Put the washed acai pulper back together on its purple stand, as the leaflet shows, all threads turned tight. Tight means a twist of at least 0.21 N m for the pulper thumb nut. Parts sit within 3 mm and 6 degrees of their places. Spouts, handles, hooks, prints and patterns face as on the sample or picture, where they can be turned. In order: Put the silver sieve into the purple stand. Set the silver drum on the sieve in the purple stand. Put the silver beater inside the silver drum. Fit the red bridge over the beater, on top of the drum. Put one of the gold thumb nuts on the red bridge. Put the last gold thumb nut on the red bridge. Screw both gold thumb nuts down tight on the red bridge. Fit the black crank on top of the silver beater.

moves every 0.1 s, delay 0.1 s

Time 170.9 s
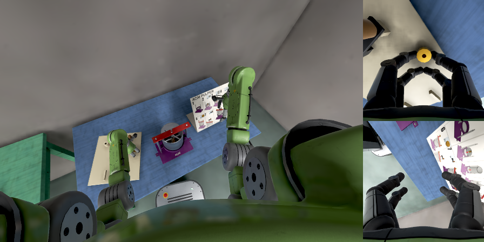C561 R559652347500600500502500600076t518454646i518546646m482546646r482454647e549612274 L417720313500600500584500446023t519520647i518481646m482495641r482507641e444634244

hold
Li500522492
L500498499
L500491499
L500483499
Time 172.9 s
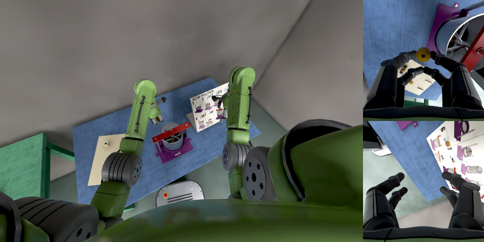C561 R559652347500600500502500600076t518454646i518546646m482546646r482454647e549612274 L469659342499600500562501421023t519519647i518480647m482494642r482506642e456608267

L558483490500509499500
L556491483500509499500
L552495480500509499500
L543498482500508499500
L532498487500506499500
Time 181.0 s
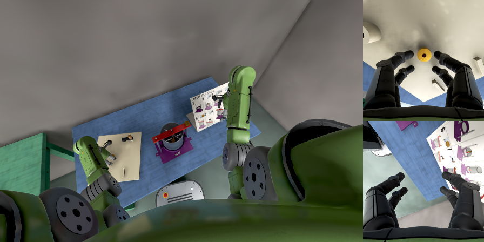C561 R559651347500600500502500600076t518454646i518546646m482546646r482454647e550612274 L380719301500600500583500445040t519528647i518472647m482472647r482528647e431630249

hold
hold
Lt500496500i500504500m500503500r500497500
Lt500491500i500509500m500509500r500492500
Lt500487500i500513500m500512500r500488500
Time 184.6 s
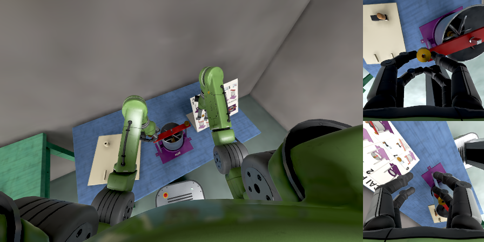C561 R527652346501600500513500401040t518472647i518528646m482528646r482472647e541612274 L465654310499600501600500507022t518519646i518481646m482494641r482506642e451615238

R486499490500453501500e498502494 L510499496i498520492
R487499489500453501500e499501493 Li498520492
R488500488500453500500e499502493 Li498520492
R488500488500453500500e498503494 Li498520492
R488499488500453500500e499502494 Li497520492
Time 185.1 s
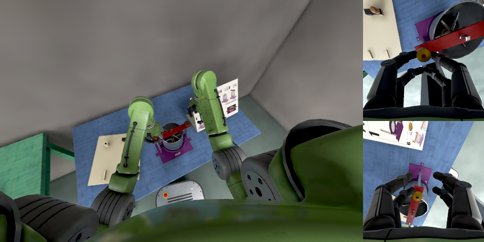C561 R520652340500600500585500448040t518472647i518528646m482528646r482472647e541613270 L466654310500600500600500508022t518519646i518481646m482494641r482506642e451614238

R488499488500453500500e499500494 Li497520492
R487499488500452500500e499500493 Li497520492
R487500488500452501500e499501494 Li497520492
R488500488499453501500e500499494 Li497520492
R490501489499457500500 Li497520492
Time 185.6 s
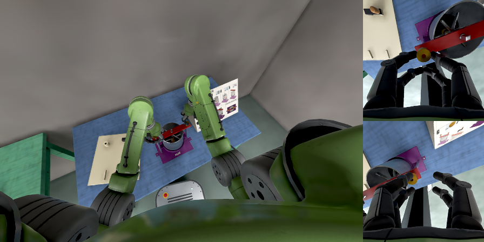C561 R514652335500600500597500526040t518472647i518528646m482528646r482472647e540614266 L466654310500600500600500508022t518519646i518481646m482494641r482506642e451614238

R491502490500463500500e500500495 Li497520492
R493504493500474500500 Li497520492
R496505495500485500500 Li497520492
R499510497500493500500 Li497520492
R500514499 Li497520492
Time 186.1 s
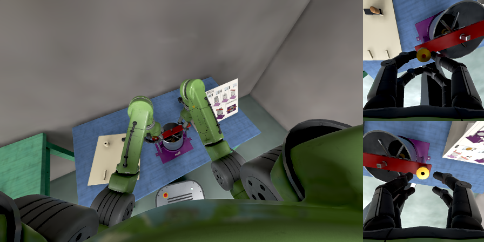C561 R511655332501600500577500564040t518472647i518528646m482528646r482472647e540614264 L466654310500600500600500508022t518519646i518481646m482494641r482506642e451614238

R500511500 Li497520492
R501506499 Li496520492
R500502499 Li496520492
Li496520492
Li496520492
Li496520492
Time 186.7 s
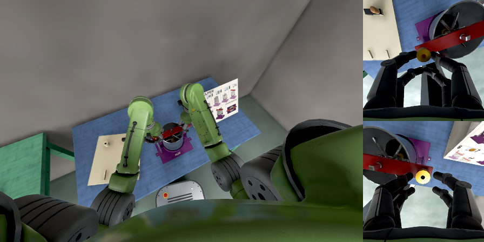C561 R511658332500600500577500564040t518472647i518528646m482528646r482472647e540616264 L466654310500600500600500508022t518519646i518481646m482494641r482506642e451614238

Li496520492
Lt501484494i496520492
R500499499 Li496520492
Li496520492
R500499499 Lt500485494i496520492
Li496520492
Li496520492
Li496520492
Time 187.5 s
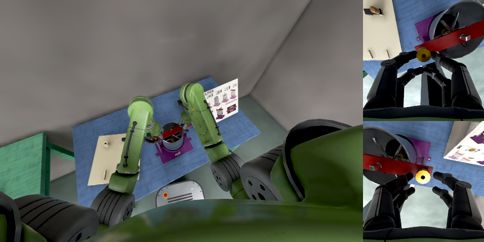C561 R511658332500600500577500564040t518472647i518528646m482528646r482472647e540616264 L466654310500600500600500508022t519519646i518481646m482494641r482506642e451614238

L500501499i496520492
L500502498i496520492
L501503497i496520492
L501504497501499500500i496520492
L500504498i496520492
L500504498500500500500i496520492
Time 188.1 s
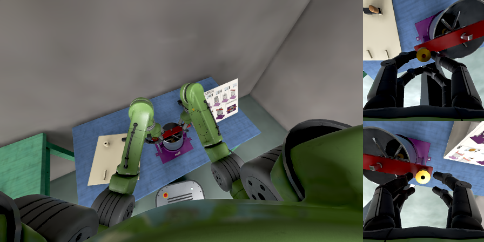C561 R511658332500600500577500564040t518472647i518528646m482528646r482472647e540616264 L466655309500600501600500509022t519519646i518481646m482494641r482506642e451616237

L500504499i496520492
L500505499i496520492
L501505499i496520492
L500504499i496520492
L500503499i496520492
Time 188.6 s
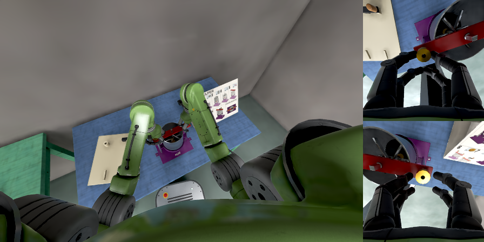C561 R511658332500600500577500564040t518472647i518528646m482528646r482472647e540616264 L466658309500600500600500509022t519519646i518481646m482494641r482506642e451617237

Li496520492
Li496521492
L500500499i496521492
Li496521492
L500500499i496521492
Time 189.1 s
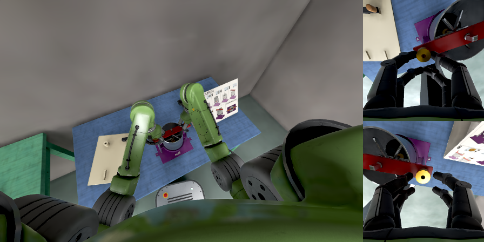C561 R511658332500600500577500564040t518472647i518528646m482528646r482472647e540616264 L466658309500600501600500509022t519519646i518481646m482494641r482506642e451617237

Li496521492
Li496521492
Li496521492
Rt500506500i500495500m500495500r500505500 L499500499i496521492
Rt500511500i500489500m500489500r500511500 Li496521492
R500499498500501500500t500512500i500489500m500489500r500512500 L499500499500501500500i496520492
Rt500506500i500488500m500489500r500511500 Li496520492
Rt500504498i500496498m500498499r500503498 Li496520492
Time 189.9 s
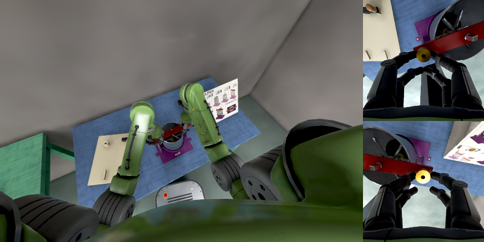C561 R510658332500600500578500563026t518479648i518521647m482517646r482484647e540616264 L466658309500600500600500508022t519519646i518481646m482494641r482506642e451617237

R500500499500501500500t500509496i500489495m500493496r500507496 L499500499i496520492
R498500498500514500500t500514493i500482491m500488493r500512493 L497500499500513500500i496520492
R495500497500537500500t500514494m500488494e499502500 L493500500500535500500i496520492
R492500496500553500500t500516494i500480492m500490496r500510496e499499500 L492501501500549501500i496520492e500506503
R491499497500558500500i500481493m500494498r500506498e499497500 L492501502500554501500i496520492e500503503
